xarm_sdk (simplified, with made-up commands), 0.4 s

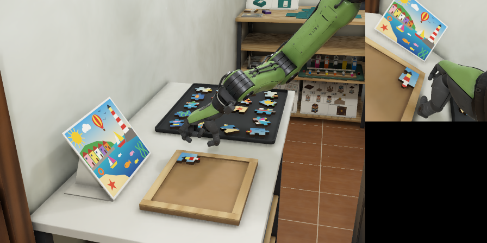R 427 -456 39, 1 -4 -100, 33 -94 4, 30, tips 16 16 107, 16 78 108, 6 43 74, -10 40 66. Base. Camera 1322 263 623, -69 -60 -40, -65 76 -3
arm.set_servo_cartesian([427.5, -456.2, 39.2, 177.9, 0.4, 19.3])
arm.set_gripper_position(265)
arm.move_thumb(15.8, 15.7, 107.4)
arm.move_index(16.1, 78.4, 107.8)
arm.move_middle(6.2, 43.0, 74.1)
arm.move_ring(-10.0, 40.2, 65.7)
base.move(0.0, 0.0, 0.0)

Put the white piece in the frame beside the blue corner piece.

arm.set_servo_cartesian([427.0, -455.8, 39.1, 178.1, 0.3, 19.4])
arm.set_gripper_position(268)
arm.move_thumb(15.9, 15.9, 108.2)
arm.move_index(16.1, 78.5, 107.7)
arm.move_middle(6.3, 43.0, 74.2)
arm.move_ring(-10.0, 40.0, 65.0)
base.move(0.0, 0.0, -3.9)
